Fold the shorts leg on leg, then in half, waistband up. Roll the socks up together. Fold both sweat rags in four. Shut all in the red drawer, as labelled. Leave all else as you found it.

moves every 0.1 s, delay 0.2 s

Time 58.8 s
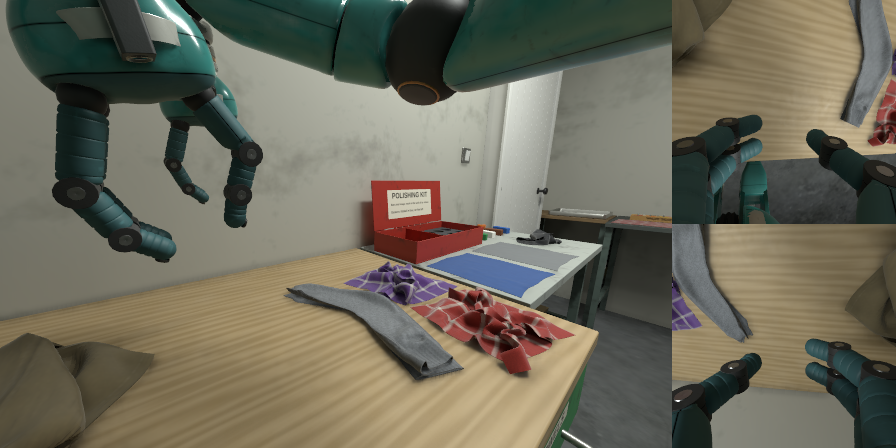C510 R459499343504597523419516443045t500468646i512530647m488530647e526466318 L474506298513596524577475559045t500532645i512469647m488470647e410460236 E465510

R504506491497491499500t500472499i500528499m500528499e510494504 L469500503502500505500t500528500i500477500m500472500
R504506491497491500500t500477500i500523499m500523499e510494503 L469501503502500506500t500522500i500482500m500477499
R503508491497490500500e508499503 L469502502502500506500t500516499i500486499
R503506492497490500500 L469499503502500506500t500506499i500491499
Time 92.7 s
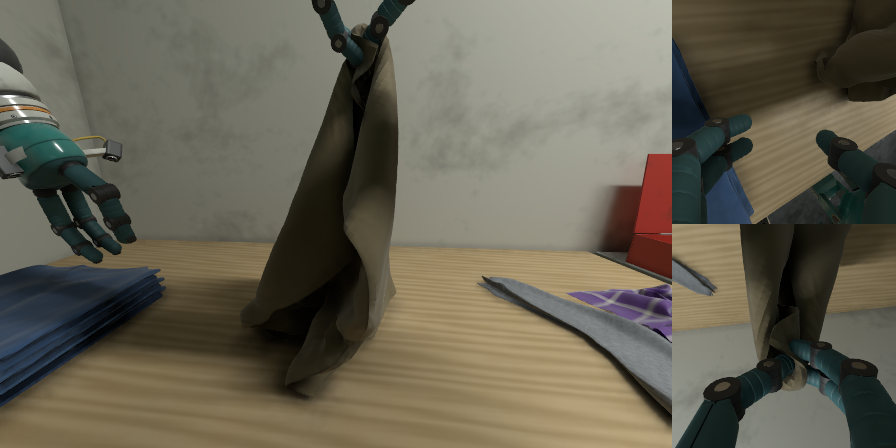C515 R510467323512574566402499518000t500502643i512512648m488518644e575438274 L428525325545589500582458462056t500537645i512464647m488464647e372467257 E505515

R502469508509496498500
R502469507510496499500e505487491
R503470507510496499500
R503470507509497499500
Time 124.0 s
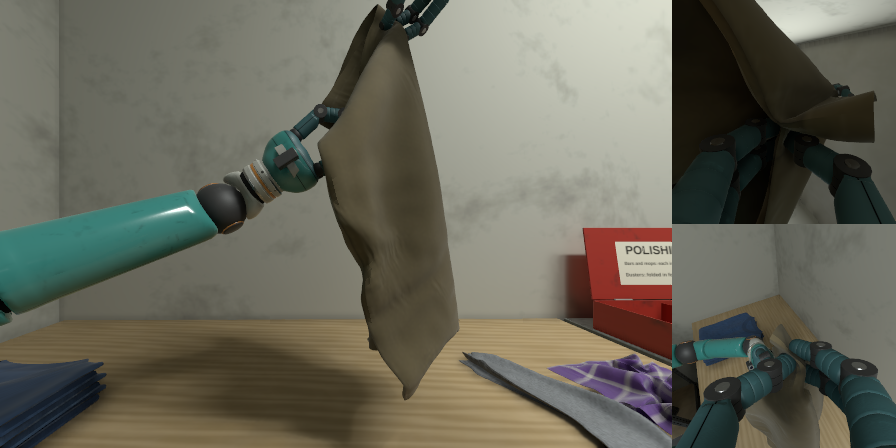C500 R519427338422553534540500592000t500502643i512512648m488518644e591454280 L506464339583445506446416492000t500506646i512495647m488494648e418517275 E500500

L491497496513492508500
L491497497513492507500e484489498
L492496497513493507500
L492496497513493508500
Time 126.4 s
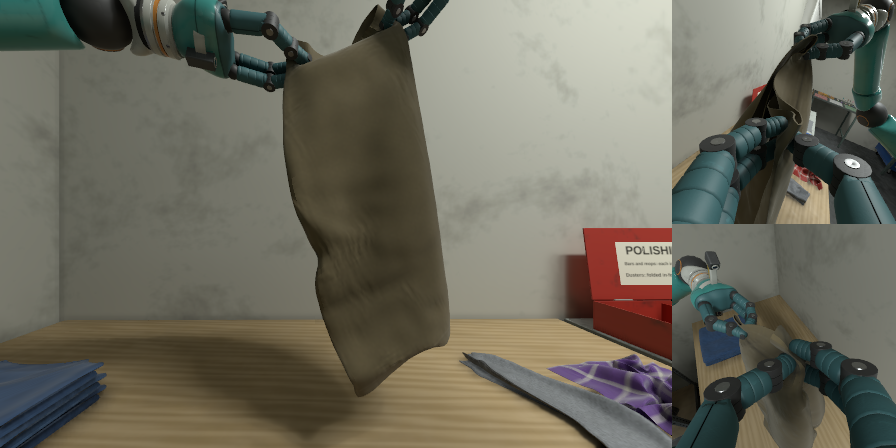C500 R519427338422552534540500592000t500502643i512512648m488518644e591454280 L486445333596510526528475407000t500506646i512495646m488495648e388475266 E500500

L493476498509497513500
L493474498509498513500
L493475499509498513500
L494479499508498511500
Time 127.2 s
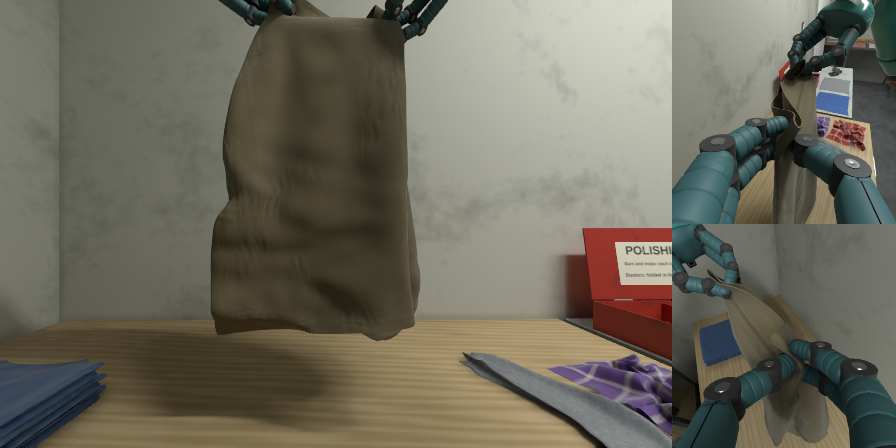C500 R518427338422552534540500592000t500502643i512512648m488518644e591454280 L481427333586535537536509407000t500506646i512495646m488495648e393453265 E500500

hold
hold
Rt500526481
hold
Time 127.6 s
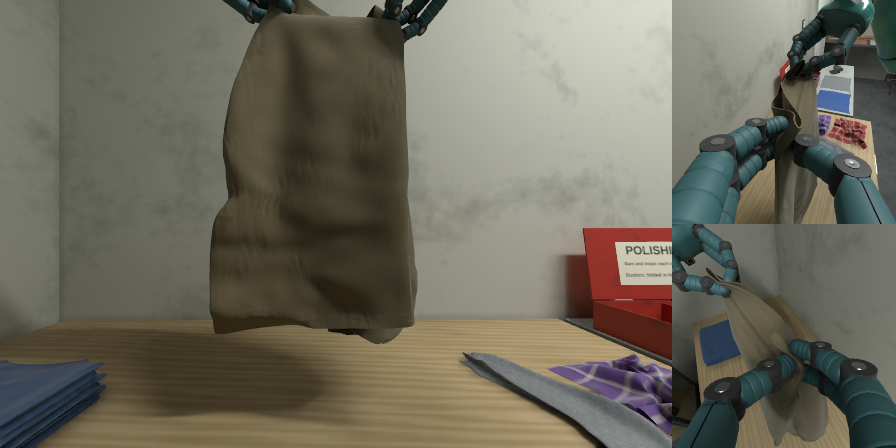C500 R518427338422552534540500592000t500502643i512512648m488518644e591454280 L481427333586536537536510407000t500506646i512495646m488495648e394452265 E500500

hold
hold
hold
hold
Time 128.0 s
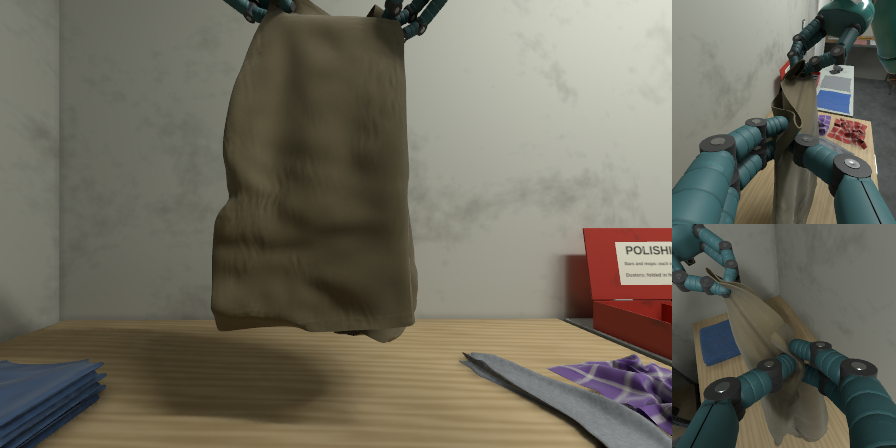C500 R518427338422552534540500592000t500502643i512512648m488518644e591454280 L481427333586536537536510407000t500506646i512495646m488495648e394452265 E500500

hold
hold
hold
hold
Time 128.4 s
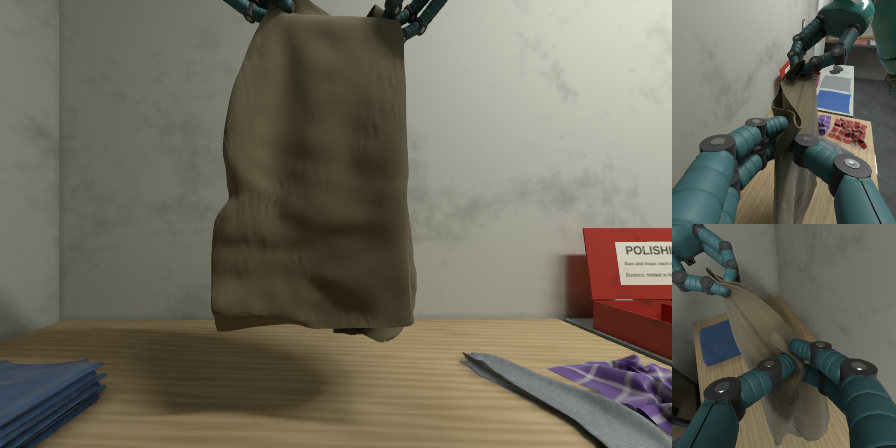C500 R518427338422552534540500592000t500502643i512512648m488518644e591454280 L481427333586536537536510407000t500506646i512495646m488495648e394452265 E500500

hold
hold
hold
hold
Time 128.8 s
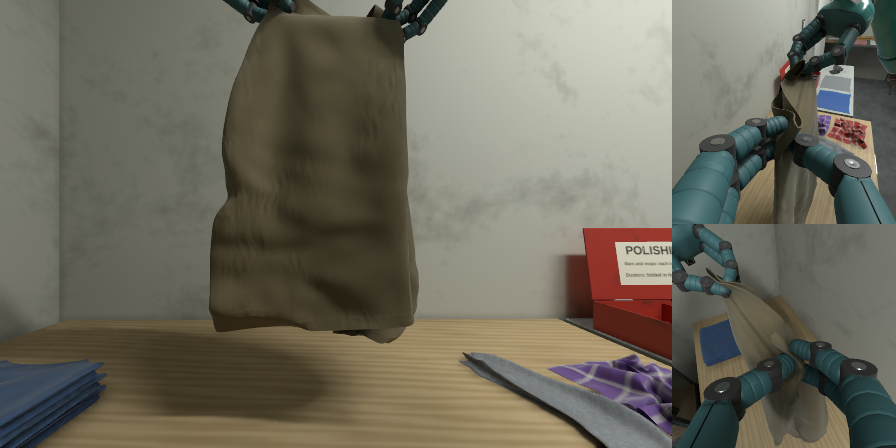C500 R518427338422552534540500592000t500502643i512512648m488518644e591454280 L481427333586536537536510407000t500506646i512495646m488495648e394452265 E500500

hold
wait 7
R500499500500500500500
hold
hold
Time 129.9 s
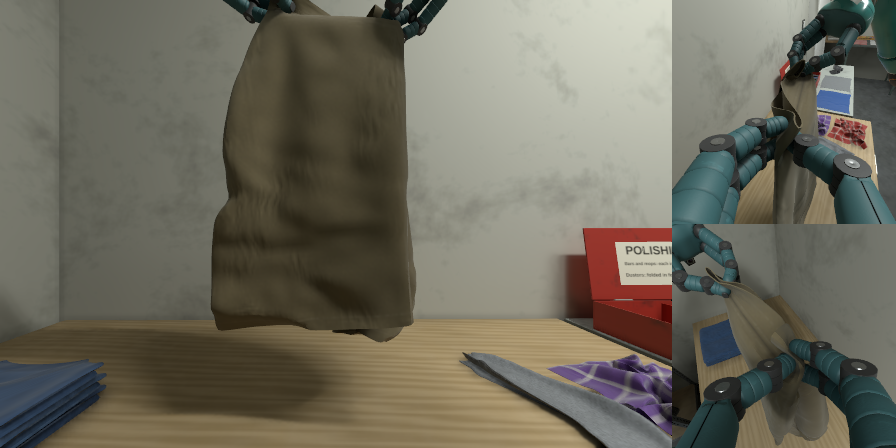C500 R518427338422552534540500592000t500502643i512512648m488518644e591454280 L481427333586536537536510407000t500506646i512495646m488495648e394452265 E500500

hold
R502501500t500525482
Rt500516488i500477488m500489496
Rt500494499i500495496m500497500
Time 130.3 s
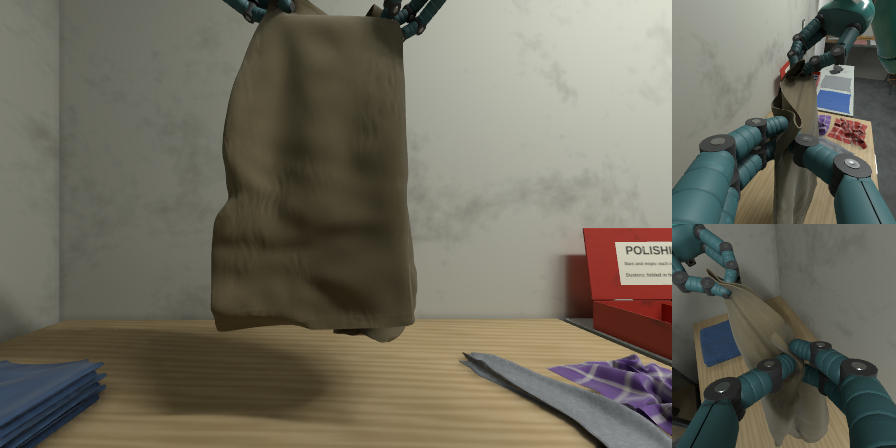C500 R518427338422552534540500592000t500502643i512512648m488518644e591454280 L481427333586536537536510407000t500506646i512495646m488495648e394452265 E500500

Rt500477502i500508498m500504502
Rt500474503i500512499m500506503
Rt500476502i500513500m500507502
Rt500490501i500507501m500503501
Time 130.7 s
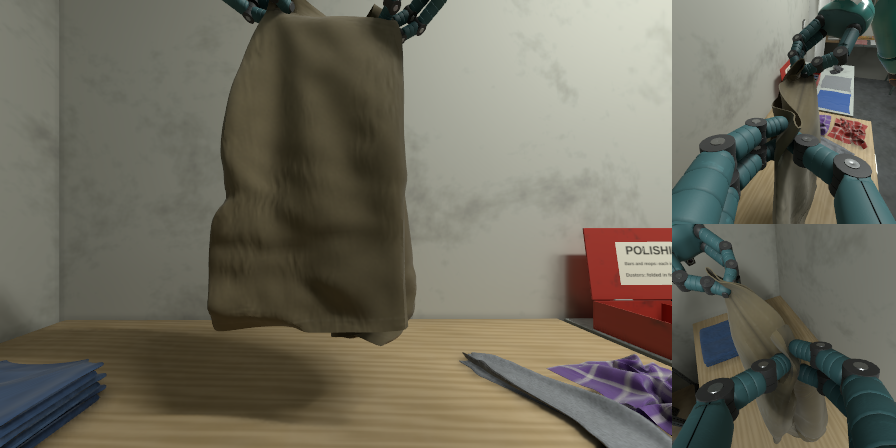C500 R518427338422552534540500592003t500494643i512512646m488517645e591454280 L480427333586536538537510407000t500506646i512495646m488495648e394452265 E500500

Rt500498500i500502500
Rt500502500
Rt500502500i500499500
hold
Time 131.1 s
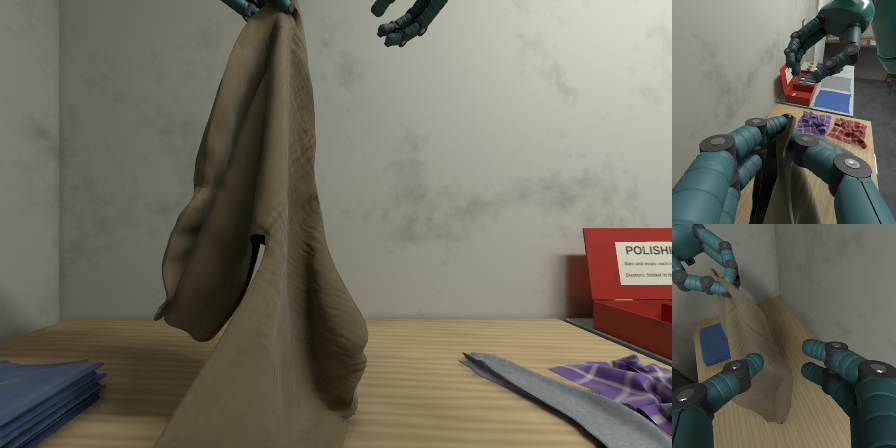C500 R518427338422552534540500592032t500474646i512524647m488523647e591454280 L480427333586536537536510407000t500506646i512495646m488495648e394453265 E500500

hold
hold
hold
hold
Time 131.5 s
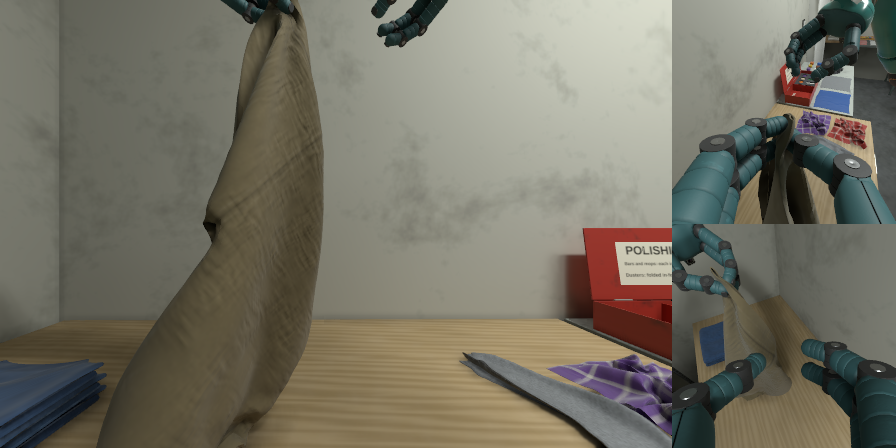C500 R518427338422552534540500592030t500476646i512523647m488523647e591454280 L480427333586536537536510407000t500506646i512495646m488495648e394453265 E500500

hold
hold
hold
hold
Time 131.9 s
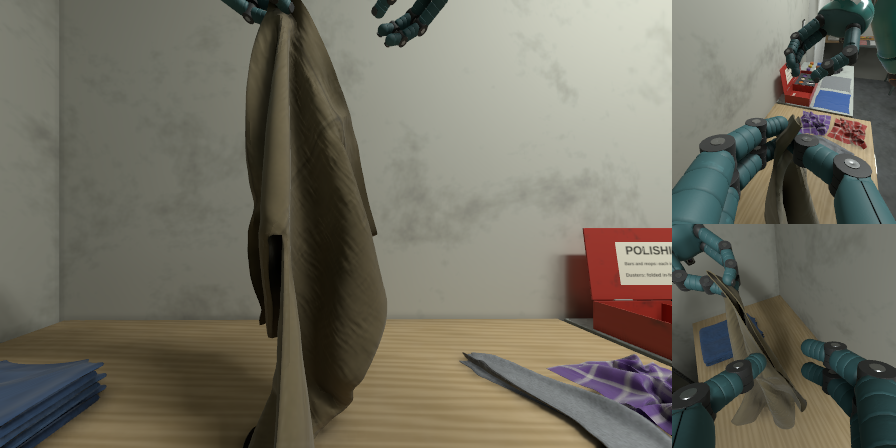C500 R518427338422552534540500592030t500476646i512523647m488523647e591454280 L480427333586536537536510407000t500506646i512495646m488495648e394453265 E500500

hold
hold
R501499499i500501500m500501500 L500499500
R507497498t500491500i500509500m500509500 L500498500
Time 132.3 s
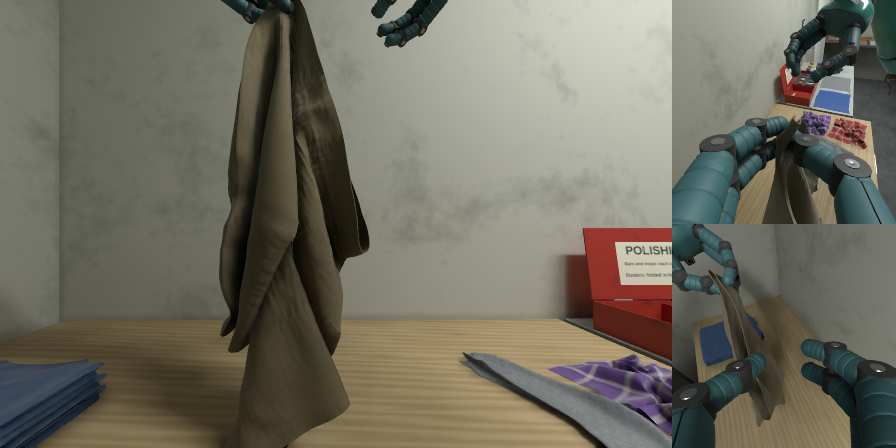C500 R518427338422552534540500592030t500476646i512523647m488523647e591454280 L480427333586536537536510407000t500506646i512495646m488494648e394453265 E500500

R514494497t500483500i500517500m500517500 L499496500
R520492495499501500500t500477500i500523500m500523500 L498494499
R524491493 L498492499
R526492493 L497492499501500500500
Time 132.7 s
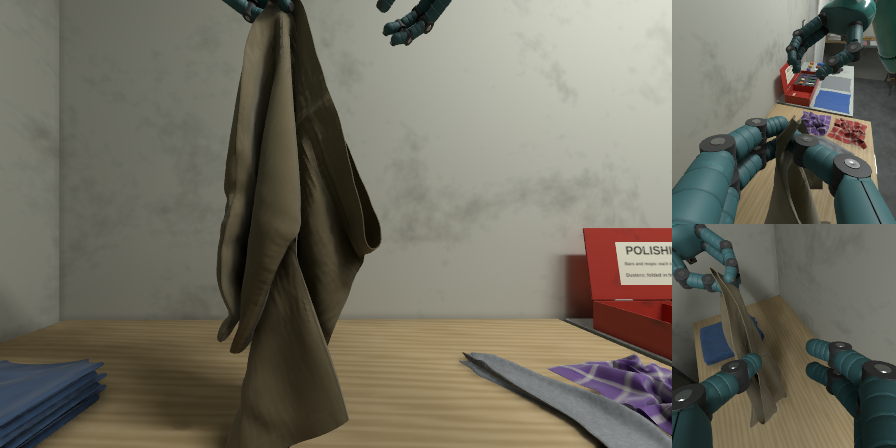C500 R521426338422552534540500592044t500468646i512530647m488530647e592454279 L480426333586536537536510407000t500506646i512495646m488494648e394452265 E500500

R526494493 L497492499
R524496494 L497492500
R523498495t500499500 L497492500500500501500
R523501496501499502500 L496493500501500503500
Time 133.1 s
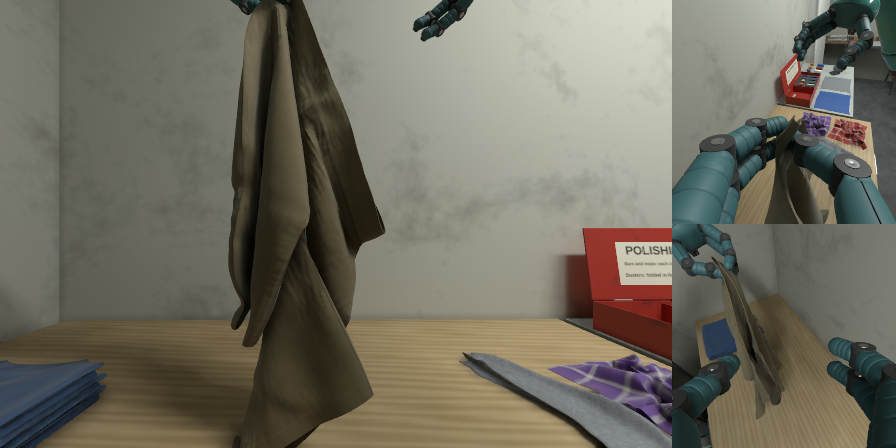C500 R532422335422553535541500591078t500452646i512547647m488547647e597453276 L479423333586535538536510407000t500506646i512495646m488494648e395451265 E500500

R523503496502499504500 L496493500501500504500
R523505496502499505500 L497493501501500504500
R522507496502499505500 L497493501501499504500
R522509496502499505500 L497494501501499504500
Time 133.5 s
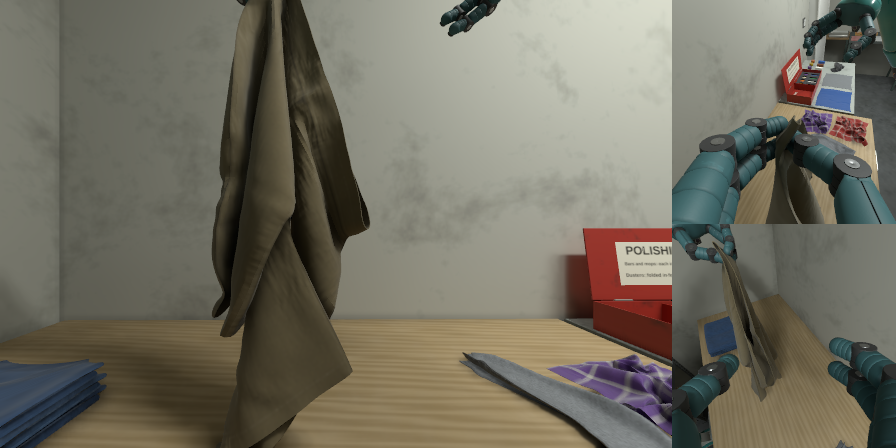C500 R542422333420550535540500592079t500451646i512547647m488547647e603455273 L477420333584538538536512407000t500506646i512495646m488494648e397448265 E500500

R521511496502499505500 L496493501500499504500
R521514496502499505500e520518488 L496493501500500505500
R521516496502499505500 L497493502501500505500
R521517497502499505500 L497494502501499504500
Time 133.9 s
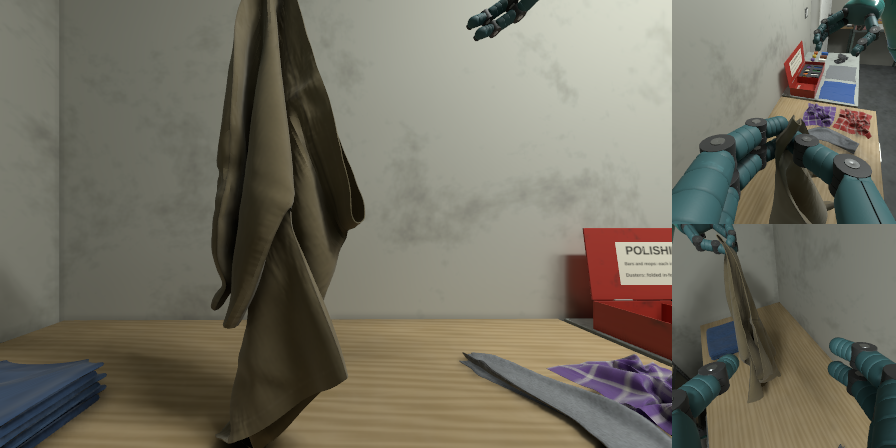C500 R553427331416541535539500592079t500451646i512547647m488547647e614465269 L476417333581544539536515408000t500506646i512495646m488495648e400443265 E500500

R520519497502499505500 L496494502501499504500
R520522497502499505500 L495494503501499504500
R519525498502499505500 L496494503501500504500
R519527498502499505500 L497495503501500505500
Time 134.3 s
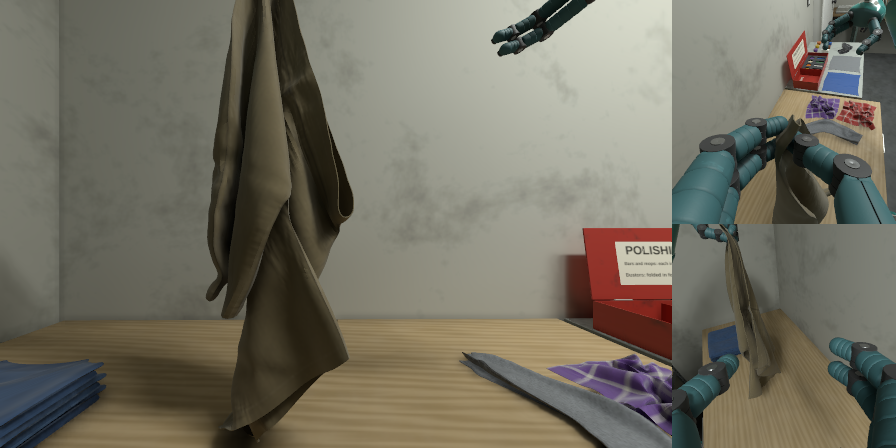C500 R560433330413535535538500593079t500451646i512547647m488547647e619472265 L474415334578548540535518408000t500506646i512495646m488495648e403441265 E500500

R519528498502499505500 L497494504501499505500
R518530498502499505500 L496494504501499504500
R516531499502499505500 L496495503501500504500
R513528499501499504500 L496496503501500503500
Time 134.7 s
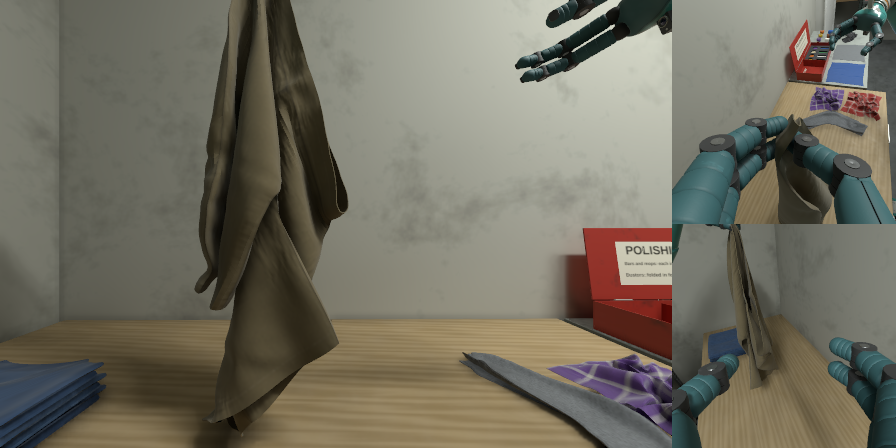C500 R570446329410526535536500593079t500451646i512547647m488547647e626487257 L472413336574553541535522409000t500506646i512495646m488495648e408436265 E500500

R510520499501499502500 L497497502500499503500
R505510500
R501503500
hold
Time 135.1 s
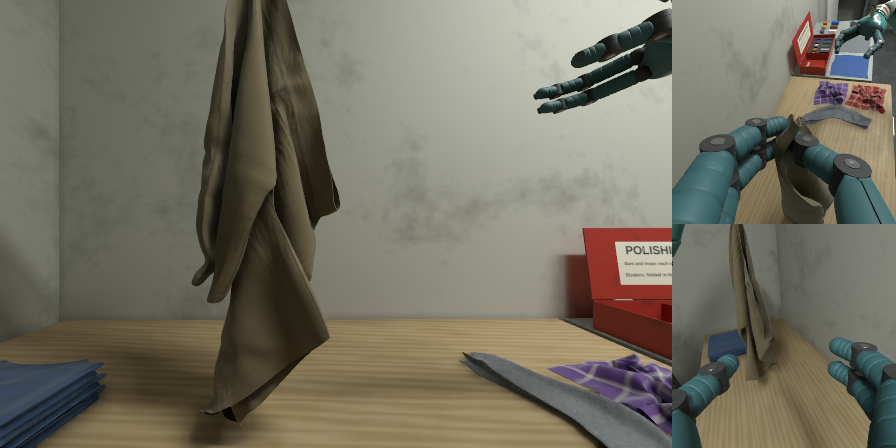C500 R574456329408521534535500594079t500451646i512547647m488547647e628494254 L471412337572556542534524409000t500506646i512495646m488495648e411434266 E500500

hold
hold
R500500500500500501500 L500499500
hold
